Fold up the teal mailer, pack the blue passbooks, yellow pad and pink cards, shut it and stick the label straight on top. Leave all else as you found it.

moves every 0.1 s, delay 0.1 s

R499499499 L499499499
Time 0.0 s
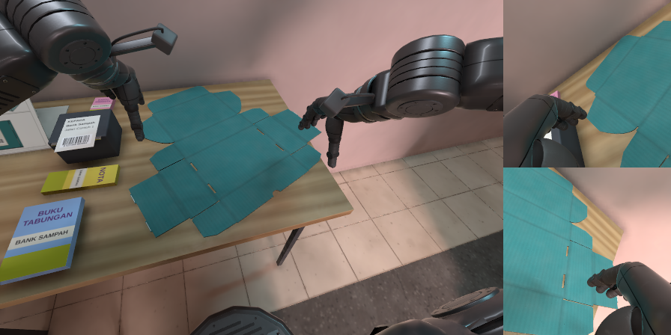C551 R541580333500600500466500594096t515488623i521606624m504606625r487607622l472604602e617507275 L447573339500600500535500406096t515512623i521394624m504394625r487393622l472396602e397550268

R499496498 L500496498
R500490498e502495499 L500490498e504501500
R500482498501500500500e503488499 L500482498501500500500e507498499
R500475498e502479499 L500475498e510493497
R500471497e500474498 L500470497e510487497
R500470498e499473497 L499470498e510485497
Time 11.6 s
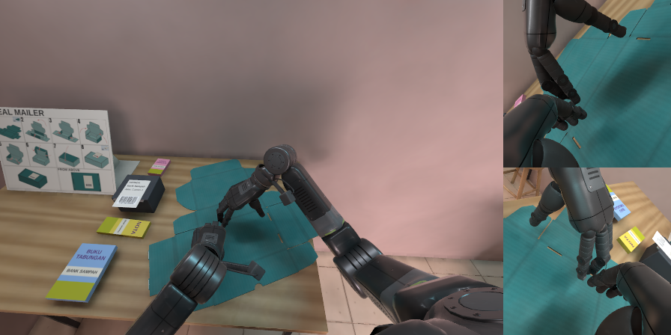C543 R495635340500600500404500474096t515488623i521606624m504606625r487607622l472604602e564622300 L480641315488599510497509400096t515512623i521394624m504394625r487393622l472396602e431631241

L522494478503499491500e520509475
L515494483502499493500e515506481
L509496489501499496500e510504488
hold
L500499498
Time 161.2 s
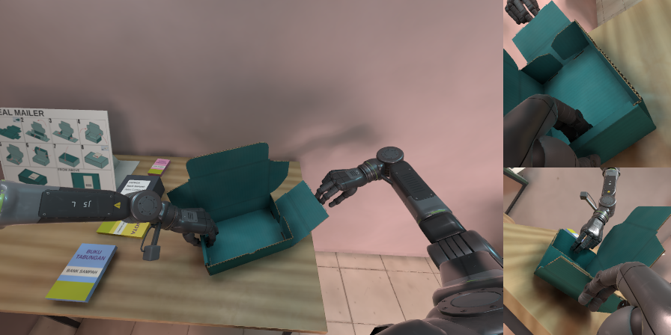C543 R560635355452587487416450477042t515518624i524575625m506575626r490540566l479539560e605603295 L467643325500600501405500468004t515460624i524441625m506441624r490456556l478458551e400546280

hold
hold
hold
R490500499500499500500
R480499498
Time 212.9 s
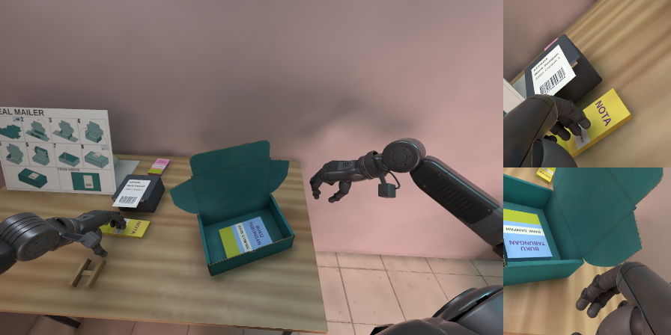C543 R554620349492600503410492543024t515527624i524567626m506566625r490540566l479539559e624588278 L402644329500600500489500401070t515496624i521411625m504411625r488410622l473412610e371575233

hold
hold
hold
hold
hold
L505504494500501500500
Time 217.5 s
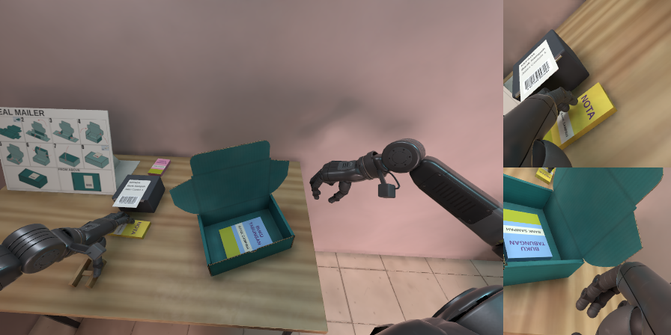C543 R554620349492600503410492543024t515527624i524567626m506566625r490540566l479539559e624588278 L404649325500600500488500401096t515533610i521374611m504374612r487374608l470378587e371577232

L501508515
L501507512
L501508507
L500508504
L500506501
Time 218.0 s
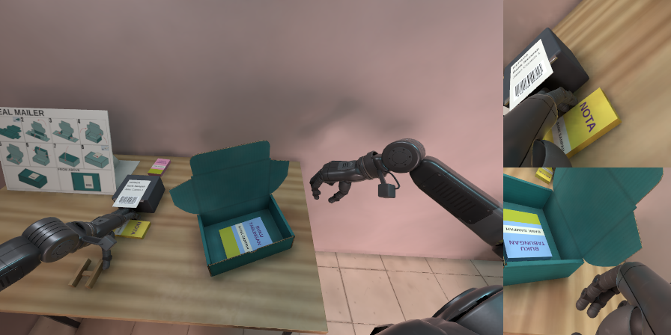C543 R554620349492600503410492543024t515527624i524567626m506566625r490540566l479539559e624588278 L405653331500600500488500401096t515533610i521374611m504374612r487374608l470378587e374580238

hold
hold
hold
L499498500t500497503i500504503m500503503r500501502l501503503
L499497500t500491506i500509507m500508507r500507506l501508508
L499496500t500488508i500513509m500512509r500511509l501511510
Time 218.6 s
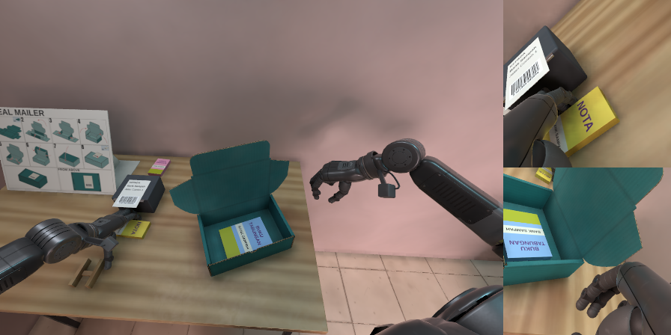C543 R554620349492600503410492543024t515527624i524567626m506566625r490540566l479539559e624588278 L405654331500600500488500401096t515532610i521375611m504373612r487374608l471379588e374581238

L499497499m500514509r500512509l501510509
L499497498i500497497m500515508r500512508l501511508
L499498498t500497502i500494495m500516506r500513505l500510507
L500499498t500497502m500516505r500502501l500510506
L500499498t500494504m500515503l500508504
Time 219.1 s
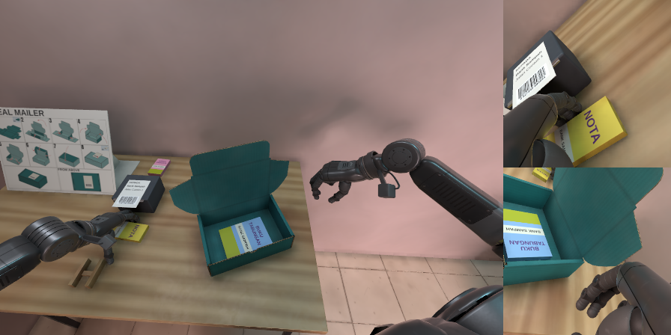C543 R554620349492600503410492543024t515527624i524567626m506566625r490540566l479539559e624588278 L405652332500600501488501401096t515520619i521381616m504386622r487391621l472395602e373580238

L500499498t500492504i500498499m500512502l501509504
L499499498t500489504i500498499m500510501l501509504
Lt500486502m500499500l500508503
Ll500510501
L500500499t500495500m500497500l500511500
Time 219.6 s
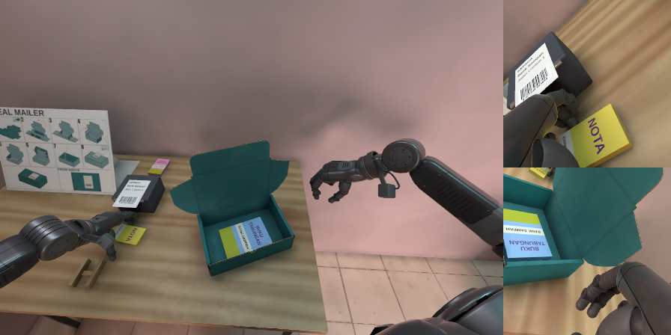C543 R554620349492600503410492543024t515527624i524567626m506566625r490540566l479539559e624588278 L405651331500600501488501401096t515507624i521378614m504399625r487389620l473410609e373580237

Lt500494500l500508499
Lt500489500l500503500
Lt500489500l500503500
Lt500490500l500503500
Lt500491500
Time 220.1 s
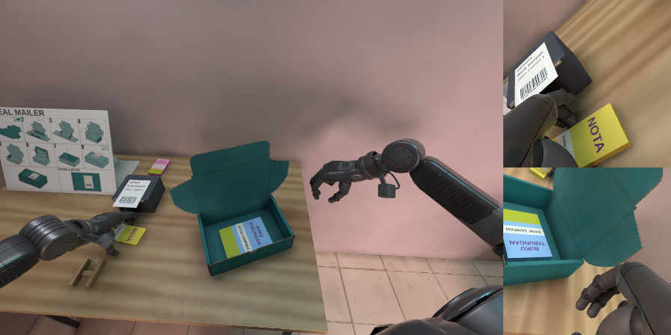C543 R554620349492600503410492543024t515527624i524567626m506566625r490540566l479539559e624588278 L405651331500600500488500401091t515494624i521378613m504397625r487389620l473422609e373580238

Lt500492500
Lt500493500
Lt500492500
Lt500499500i500502501m500503500r500502501l499476495
Lt501492499i500506504m500506501r500503501l499472493
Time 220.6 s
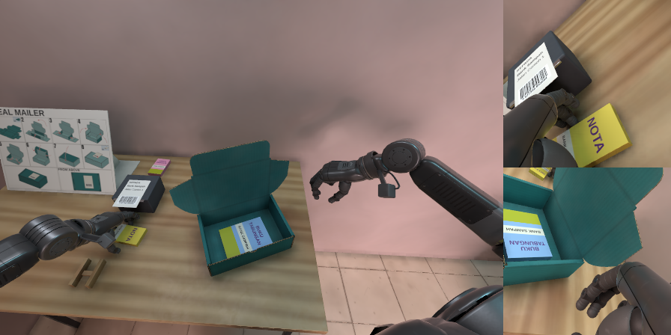C543 R554620349492600503410492543024t515527624i524567626m506566625r490540566l479539559e624588278 L405651331500600500488500401083t515485625i521378613m504396625r487389620l473424609e373580238

Lt501483497i500512506m500510501r500504501l500479494
Lt501481496i501503502m500507500r500506501
Li501505503m500509500r499509502
Li501509503m500509500r499509502
Li501509503r499509502
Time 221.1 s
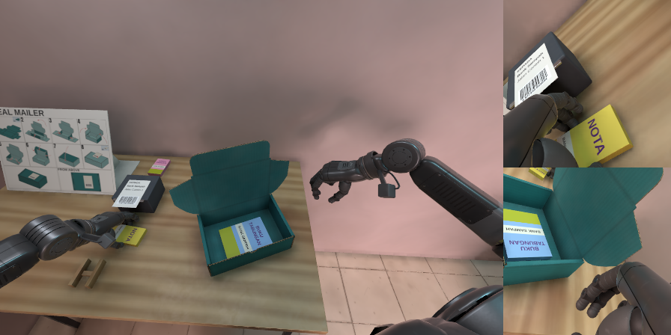C543 R554620349492600503410492543024t515527624i524567626m506566625r490540566l479539559e624588278 L405651331500600500488500401061t516470622i522386618m504401625r487397622l472397603e373580238

Li500509503r500509501
Li500509502r500510501
Lt499493498i500509502m500507500r500510501
Li500509501r500509501
Li500508501m500505500r500509501
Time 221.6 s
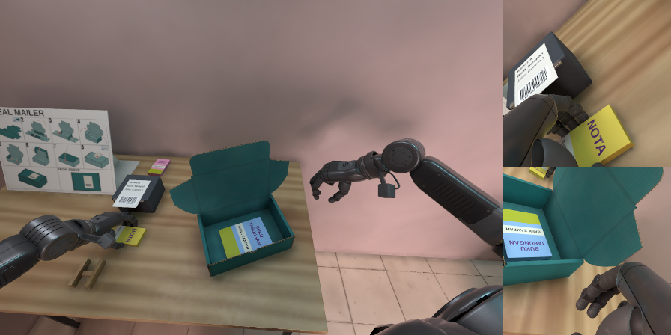C543 R554620349492600503410492543024t515527624i524567626m506566625r490540566l479539559e624588278 L405651331500600500488500401053t517471622i522402623m503404625r486405623l472397603e373580237

hold
Li499507501m500505500
Li499507501m500505500
Lm500506500
Lt499490497m500506500r501506501
L499498498i500505501m500506500
L499494495t499489497m500506500
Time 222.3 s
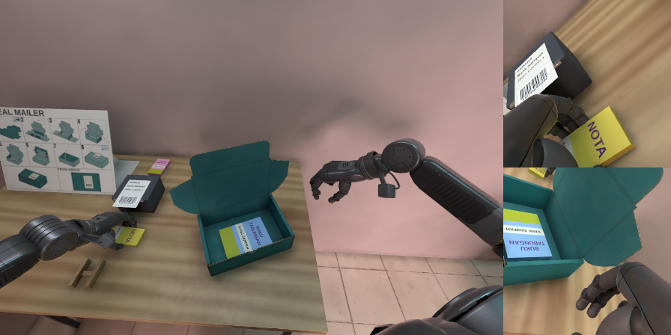C543 R554620349492600503410492543024t515527624i524567626m506566625r490540566l479539559e624588278 L405651331500600500488500401051t517473623i522407624m503407625r485407624l472397603e373580238

L498491493
L499488493
L499483494
L500476497
L500465499e495483497
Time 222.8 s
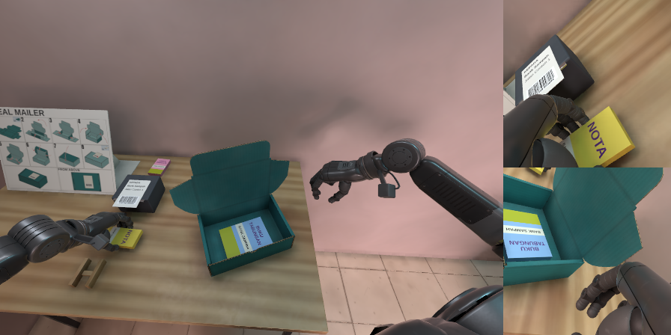C543 R554620349492600503410492543024t515527624i524567626m506566625r490540566l479539559e624588278 L405646328500600500488500401051t517474623i522407624m502407625r485408624l472397603e372578235

L500454499
L508449496500499500500
L522454489500497500500
L539468482500494500500
L550482477500493500500
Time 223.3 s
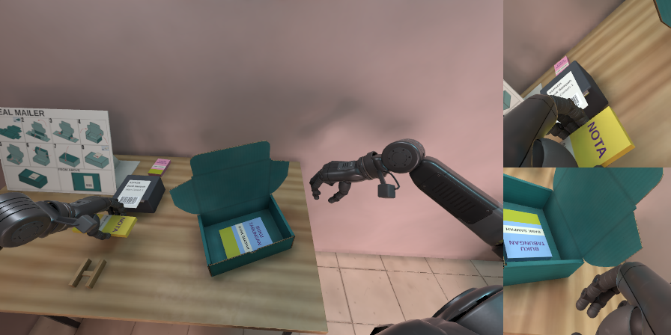C543 R554620349492600503410492543024t515527624i524567626m506566625r490540566l479539559e624588278 L410626326500600500491500400051t517474623i522407624m502407625r485408624l472397603e370570233

L557494475499492500500
L560498476500492500500e510510526
L562499481500491500500e516513538
L564499488500491500500e524515550
L565499497499491500500
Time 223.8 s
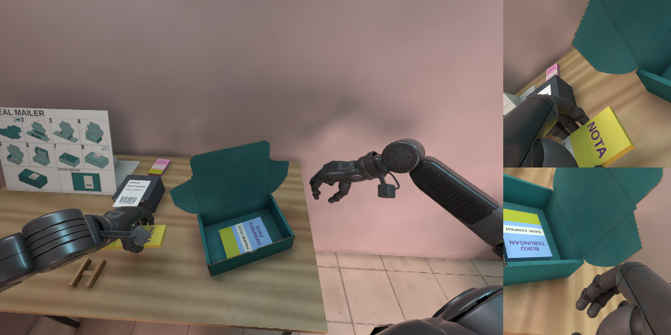C543 R554620349492600503410492543024t515527624i524567626m506566625r490540566l479539559e624588278 L438623316500600500505500400051t517474623i522407624m502407625r485408624l472397603e373573242

L563499507500492500500
L562500514500492500500
L561501519500492500500e557512557
L561500520499492500500e561509551
L561499522500492500500e564506545
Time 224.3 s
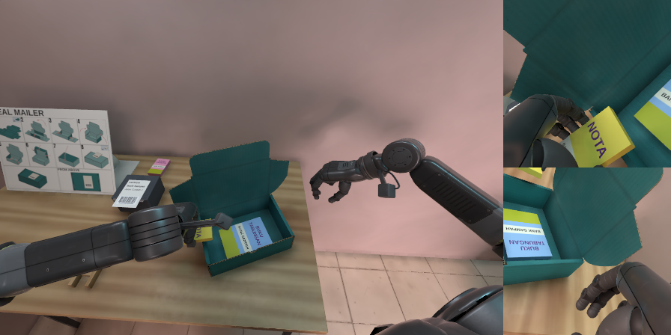C543 R554620349492600503410492543024t515527624i524567626m506566625r490540566l479539559e624588277 L468623321500600500519500402051t517474623i522407624m502407625r485408624l472397603e394581270

L561499521500492500500e566505538
L561500522501492500500e568503532
L557504520501492500500e563497525
L549513517501493500500e555492519
L534515511e538494511
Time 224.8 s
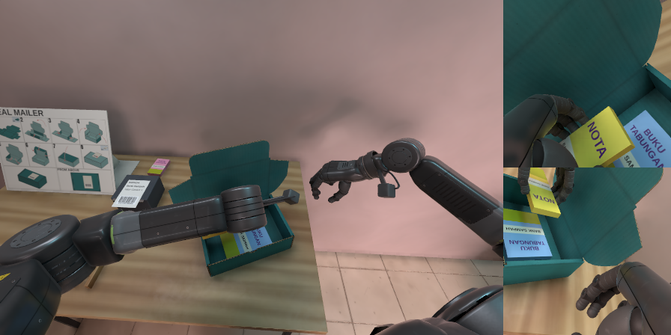C543 R554620349492600503410492543024t515527624i524567626m506566625r490540566l479539559e623588277 L496625331499600500532500405051t517474623i522407624m502407625r485408624l472397603e424583287

L516509505500498499500
L503502501
hold
L498499500501500500500
hold
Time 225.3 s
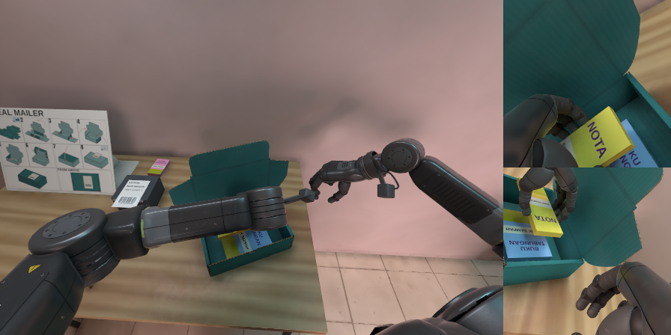C543 R554620349492600503410492543024t515527624i524567626m506566625r490540566l479539559e624587278 L503628334500600499535499406051t517474623i522407624m502407625r485408624l472397603e434582290

hold
L500515499
L499531499
L499540499
L499537499e504527489
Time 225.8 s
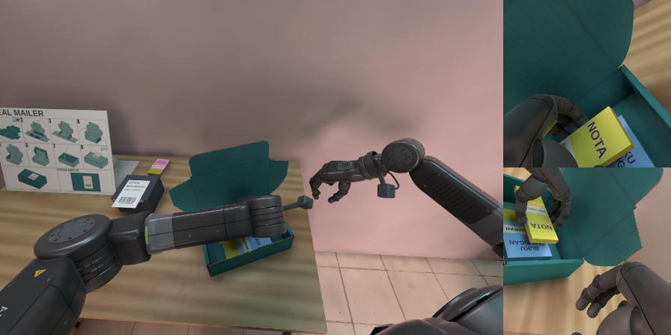C543 R554620349492600503410492543024t515527624i524567626m506566625r490540566l479539559e623588277 L503636334500600500534500406051t517474623i522407624m502407625r485408624l472397603e434585289

L499529499e505524490
L499520499
L499509500
hold
hold
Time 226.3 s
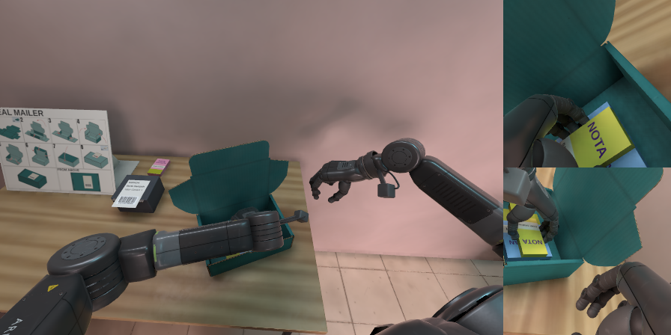C543 R554620349492600503410492543024t515527624i524567626m506566625r490540566l479539559e624587277 L503646334500600500534500406051t517474623i522407624m502407625r485408624l472397603e435593286

hold
Lt499494499i500502500m500503500r500503500
Lt500501500i500501500m500501500r500501500
Li500499500m500499500r500499500l500499499
L499500499t500501500i500498500m500498500r500498500l500498499
Lt500501500i500497500m500497500r500497500l500497498
Lt500502500i500497500m500497500
Lt499514501i500494500m501490500r500488497l500492494
Lt499524502i499494501m501486499r501484495l499485488
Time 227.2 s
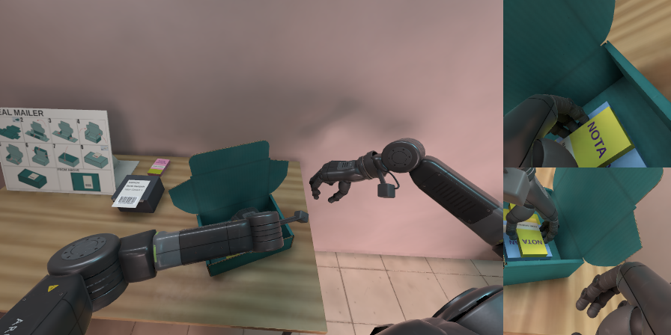C543 R554620349492600503410492543024t515527624i524567626m506566625r490540566l479539559e623587278 L503646334500600500535500406058t517478623i522403624m502404625r486405624l472396603e435593286

Lt499522501i499498501m502485499r501486495l500489491
Lm501493500r501493497l500495496
Li500503500m501502500r501498499l500499500
Li500503500m500507501r501501501l500501501
Lt499501500i500503500m500507500r501503502l500503502
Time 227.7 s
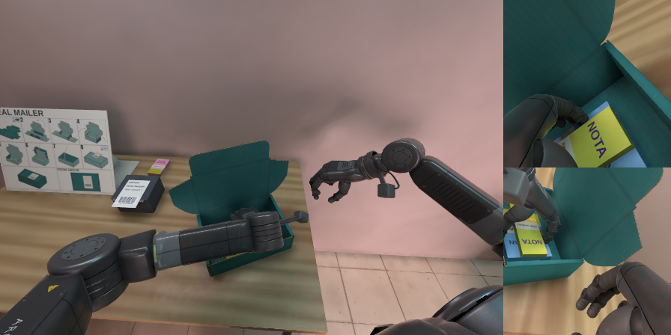C543 R554620349492600503410492543024t515527624i524567626m506566625r490540566l479539559e624587277 L502647334500600500535500406090t516502624i521401625m504392625r487389619l472386595e435593285

Lm500506500r500504502l500504503
Lt500501500m500505500r500504502l500504503
Lm500505500r500504501l500504503
Lr500504500l500504503
Lm500503500r500505500l500504503
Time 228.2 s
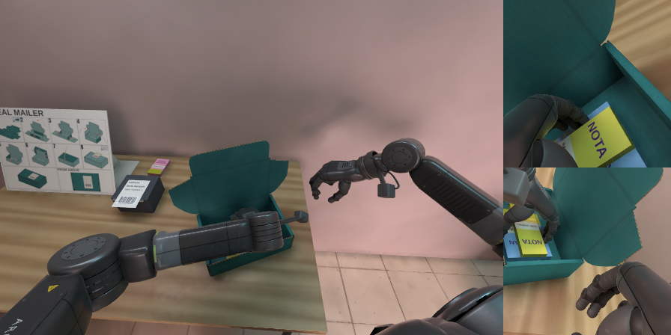C543 R554620349492600503410492543024t515527624i524567626m506566625r490540566l479539559e624587277 L502647334500600500535500406085t515503624i521404625m504400625r488395622l472392599e435593285

Lm500502501r500504500l500504503
Lr500504500
Lr500504500l500503502
L499497499r500504500l500503502
L499483499l500503502
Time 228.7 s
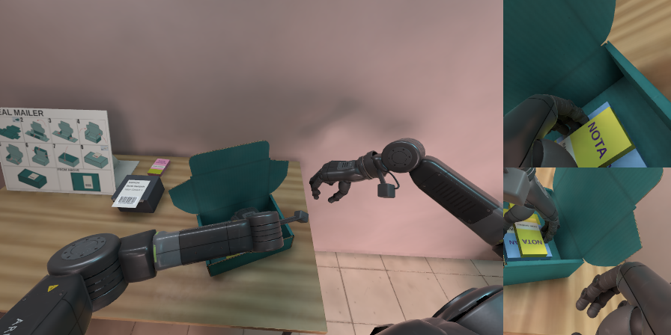C543 R554620349492600503410492543024t515527624i524567626m506566625r490540566l479539559e624587278 L502646334500600500535500406085t515503624i521404625m504402626r488401621l472397603e435593286

L499467500m499500500r500501500l500503502
L500456498m500500499l500503502
L501454495m500501499l501503502e501478510
L504454489e502469513
L505457485e502462514
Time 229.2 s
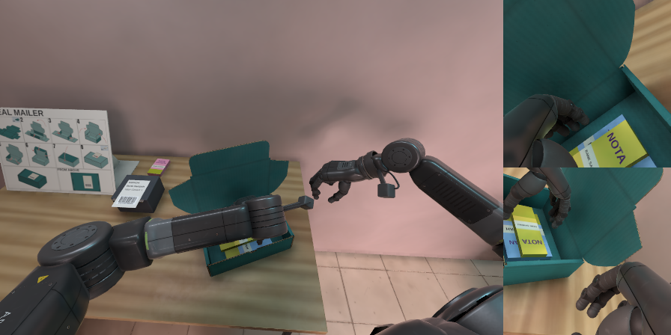C543 R554620349492600503410492543024t515527624i524567626m506566625r490540566l479539559e624587277 L503630333500600500535500406084t515503624i521404625m504403625r488403621l472402606e434588288

L503471488e503471510
L501487494
Ll499498499
hold
hold
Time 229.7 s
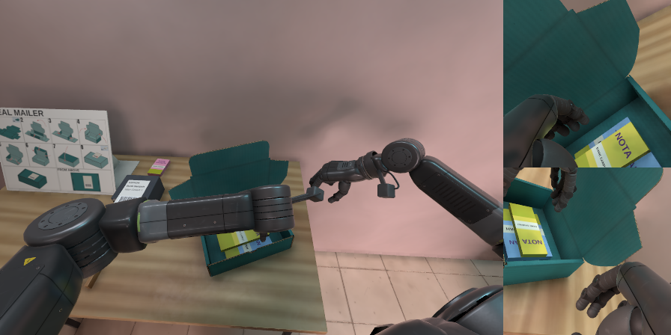C543 R554620349492600503410492543024t515527624i524567626m506566625r490540566l479539559e623587278 L504621329500600500535500406084t515503624i521404625m504404625r488403621l473405607e434578292

B501502496
B502508485
B505517469
B507525454
B510532441
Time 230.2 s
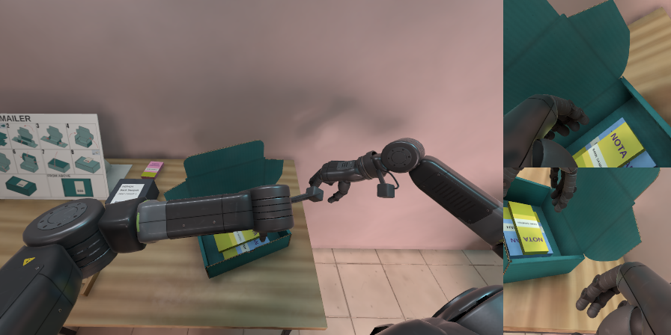C543 R553620349492600503410491543024t515527624i524567626m506566625r490540566l479539559e622587280 L503621329499600500535500406084t515503624i521404625m504404625r488403621l473405607e433578290

B511536433
B513538429
B513538429
B512535434
B509530443
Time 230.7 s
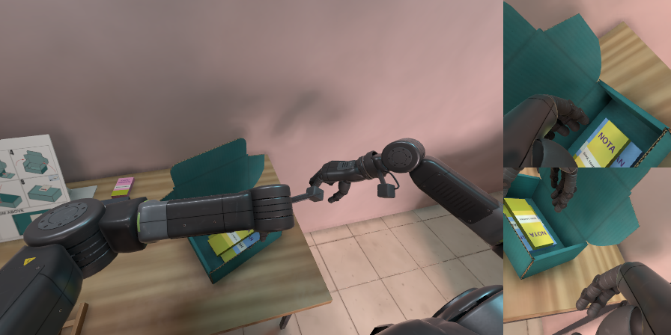C543 R554620349492600503410492543024t515527624i524567626m506566625r490540566l479539559e625588281 L504621329500600500535500406084t515503624i521404625m504404625r488403621l473405607e435578291

B507524455
B504516471
B502507487
hold
hold
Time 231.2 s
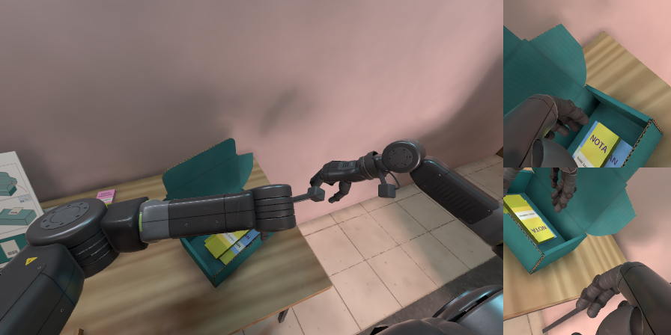C543 R554620349492600503410492543024t515527624i524567626m506566625r490540566l479539559e625588278 L505621329500600500535500406084t515503624i521404625m504404625r488403621l473405607e436578292

hold
hold
hold
L480499483t500505500i500495500m500495500r500495500l499494497
L463500468t500509499i500491499m500490501r500493500l500493497e463492494
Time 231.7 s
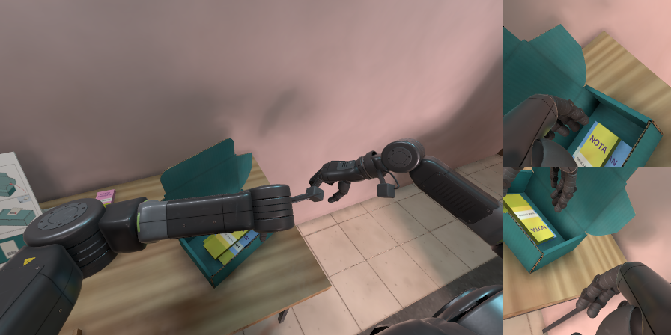C543 R554620349492600503410492543024t515527624i524567626m506566625r490540566l479539559e624587278 L504621329500600500535500406084t515503624i521403625m504403625r488403621l473405607e434578292

L450500458r500494500e449484491
R499499499 L448499457i500496499m500495500r500494500l499493496e450477489
L447500456e451483483
L448500457r500498500e452478481
L447500460e451479476
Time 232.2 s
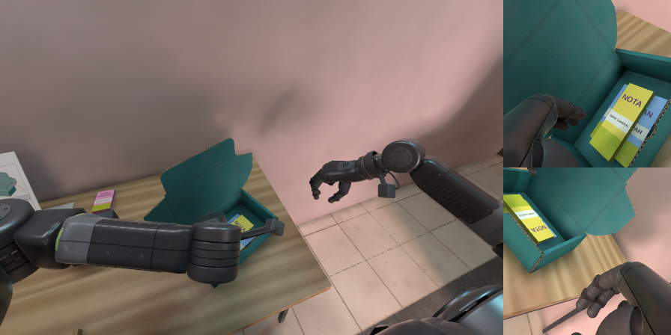C543 R554620349492600503410492543024t515527624i524567626m506566625r490540566l479539559e624588278 L482621310500600501535501406096t515512623i521394624m504394625r488393622l472396602e413572287

L443500465l501501501e447484467
L440500474e442489456
L436499483l501500500e440488444
L434499493l500499500e442489433
L434498501e450490427
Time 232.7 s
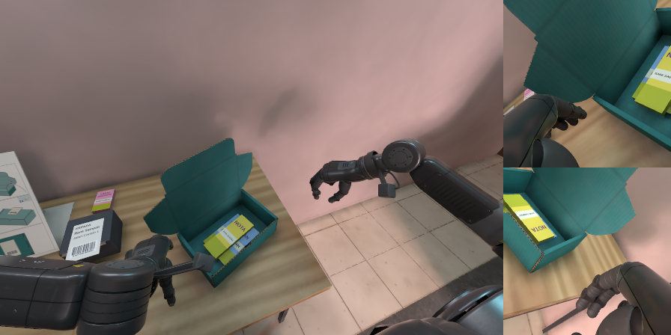C543 R554620349492600503410492543024t515527624i524567626m506566625r490540566l479539559e624588277 L454621297500600501535501406096t515512623i521394624m504394625r488393622l473396603e387564268

L434499505
L434498507
L434498508
L435498509
L436499515
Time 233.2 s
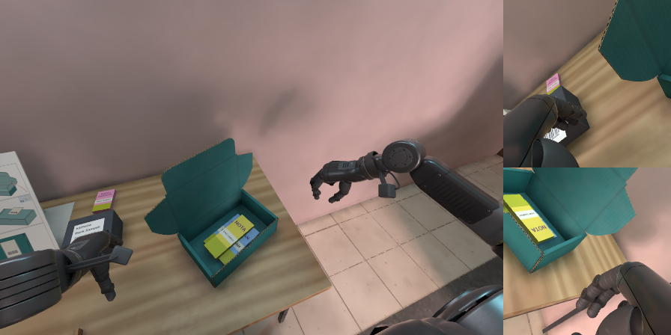C543 R554620349492600503410492543024t515527624i524567626m506566625r490540566l479539559e624588278 L423621299500600500534500406096t515512623i521394624m504394625r488393622l472395602e369560233

L439499522e496491469
L447499536
L458499547
L469499557500500501500
L475500561500500502500
